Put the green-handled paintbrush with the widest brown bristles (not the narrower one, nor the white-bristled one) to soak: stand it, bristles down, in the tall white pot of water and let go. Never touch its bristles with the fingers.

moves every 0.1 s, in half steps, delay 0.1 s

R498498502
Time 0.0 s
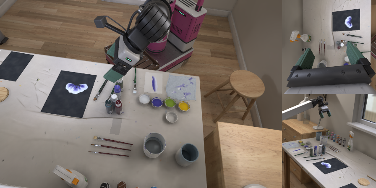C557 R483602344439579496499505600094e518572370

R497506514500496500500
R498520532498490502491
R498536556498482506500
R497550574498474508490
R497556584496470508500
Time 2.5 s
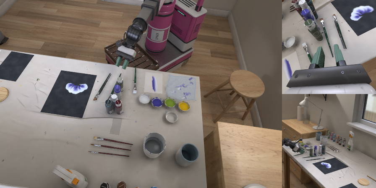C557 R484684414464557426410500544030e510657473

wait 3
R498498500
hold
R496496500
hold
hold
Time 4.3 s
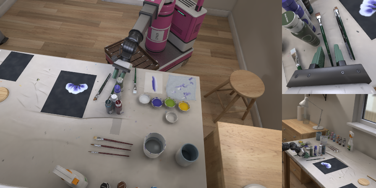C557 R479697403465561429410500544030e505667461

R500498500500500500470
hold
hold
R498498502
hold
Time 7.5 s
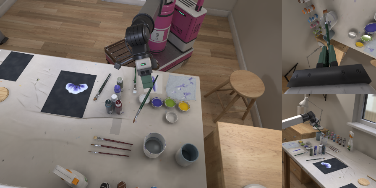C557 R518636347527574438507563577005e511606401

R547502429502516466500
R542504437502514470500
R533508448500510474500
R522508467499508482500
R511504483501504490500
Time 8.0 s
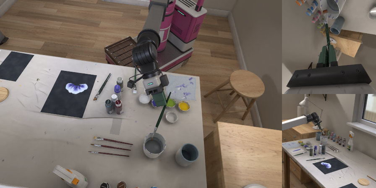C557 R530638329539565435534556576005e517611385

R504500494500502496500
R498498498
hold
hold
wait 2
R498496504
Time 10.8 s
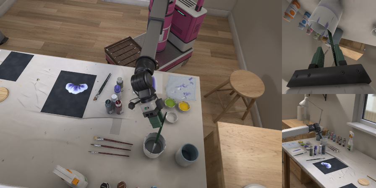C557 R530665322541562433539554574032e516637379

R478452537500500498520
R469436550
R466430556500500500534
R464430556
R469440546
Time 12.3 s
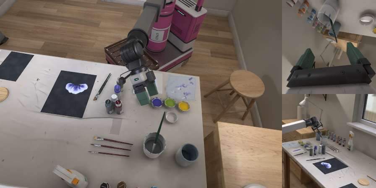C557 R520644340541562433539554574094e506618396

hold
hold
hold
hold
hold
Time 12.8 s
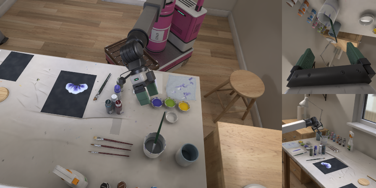C557 R520644340541562433539554574094e506618396

done
